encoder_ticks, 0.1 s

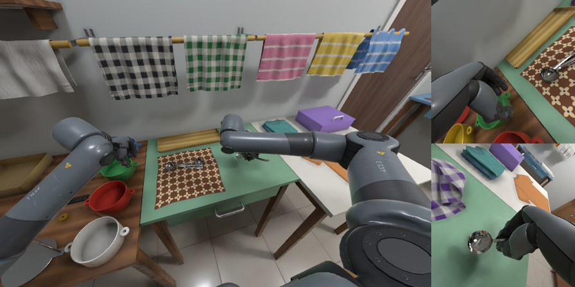R joints 59 68 -67 113 61 -111 145, 541 -308 842, 0 2 -100, 0 -100 -2, 0, tips 17 39 122, 24 50 124, 6 49 124, -14 42 57. L joints 36 48 -29 117 41 -85 40, 601 173 915, 1 0 -100, -98 18 -1, 34, tips 16 -22 123, 26 -72 125, 6 -72 125, -13 -40 67. Torso joints 556. Base. Head -17 40. Camera 131 -25 1321, 73 -23 -64, -30 -95 0
2716,2820,1281,3335,2740,785,3700,0,17,39,122,24,50,124,6,49,124,-14,42,57,2457,2599,1724,3378,2515,1084,2503,34,16,-22,123,26,-72,125,6,-72,125,-13,-40,67,556,0,0,2048,1851,2503

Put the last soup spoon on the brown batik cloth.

2716,2819,1281,3334,2740,784,3699,0,18,43,121,24,47,123,6,49,124,-13,42,57,2457,2599,1724,3378,2515,1084,2503,34,17,-21,123,26,-72,125,6,-72,125,-13,-40,67,556,0,0,2048,1851,2504
